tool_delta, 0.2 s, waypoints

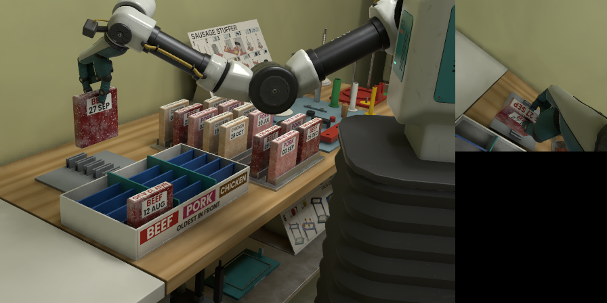R -263 387 1195, 1 100 0, -82 1 58, 8, tips 16 30 124, 15 62 125, 6 45 63, -10 43 56, -22 42 51. Base. Camera 638, 2 39 92, 100 -6 0

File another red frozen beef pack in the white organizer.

R500500499500500500492t501514496i502487496m500500501r500500500l501499501 B500500500
